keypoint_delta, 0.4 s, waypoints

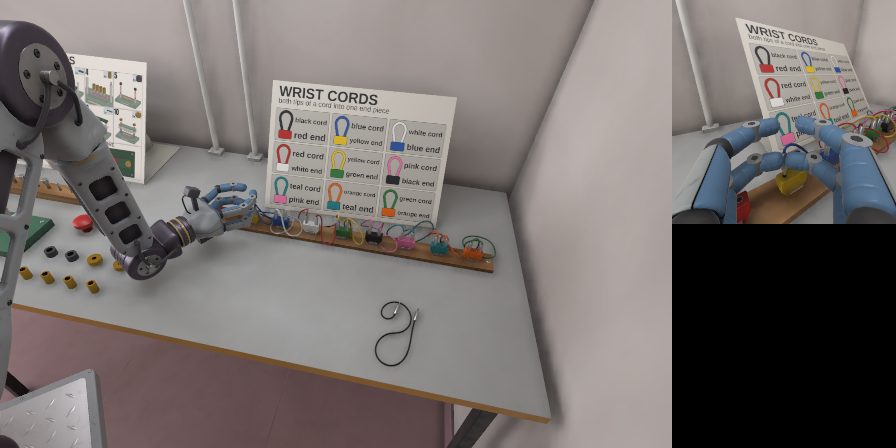R -182 543 681, 68 1 74, 74 -1 -68, 15, tips 18 -11 141, 18 20 144, -18 9 131, -18 -9 131. Camera 622, 2 67 74, 100 -3 0

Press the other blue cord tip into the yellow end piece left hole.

R500510500501496500501496500t500501499i500500500m500474479r500527479
